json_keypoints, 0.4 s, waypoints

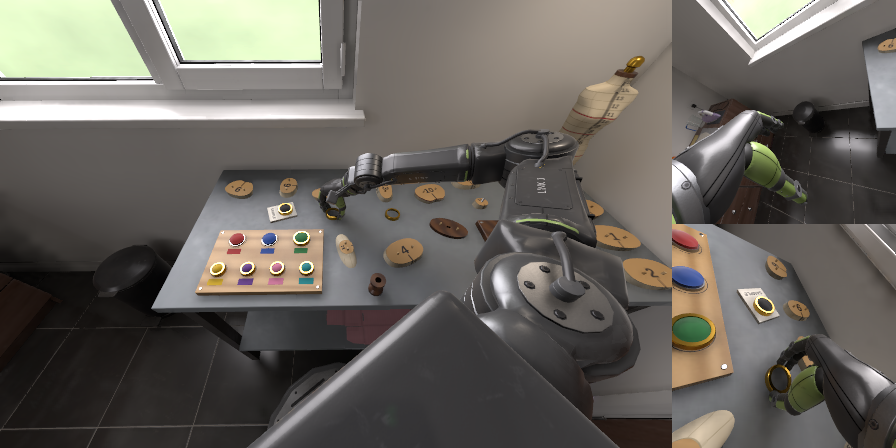R 488 -315 20, 0 0 -100, 98 19 0, 40, tips 15 18 124, 25 72 125, 6 73 125, -10 40 58, -21 40 53. L 424 418 361, 0 0 -100, -100 0 0, 96, tips 15 12 123, 21 -106 124, 4 -106 125, -13 -107 122, -28 -104 102. Base. Head -35 49. Camera 85 -44 525, 53 -37 -76, -57 -82 0
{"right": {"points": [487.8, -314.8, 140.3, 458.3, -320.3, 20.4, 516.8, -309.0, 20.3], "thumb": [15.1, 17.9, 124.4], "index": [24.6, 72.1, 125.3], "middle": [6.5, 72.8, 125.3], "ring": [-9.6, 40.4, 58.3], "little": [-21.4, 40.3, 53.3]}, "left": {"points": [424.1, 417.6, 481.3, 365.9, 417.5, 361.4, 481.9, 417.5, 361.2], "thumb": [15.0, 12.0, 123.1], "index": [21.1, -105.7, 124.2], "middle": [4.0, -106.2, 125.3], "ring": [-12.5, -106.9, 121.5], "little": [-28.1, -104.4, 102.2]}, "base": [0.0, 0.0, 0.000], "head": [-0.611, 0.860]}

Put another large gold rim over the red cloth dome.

{"right": {"points": [496.5, -271.9, 185.5, 474.4, -276.1, 65.6, 518.3, -267.5, 65.5], "thumb": [16.8, 35.4, 121.4], "index": [23.2, 63.2, 123.4], "middle": [6.3, 64.2, 123.1], "ring": [-10.1, 41.3, 57.0], "little": [-21.4, 41.6, 51.0]}, "left": {"points": [423.5, 417.5, 481.7, 365.3, 417.3, 361.8, 481.3, 417.4, 361.6]}, "base": [0.0, -0.1, 0.000]}
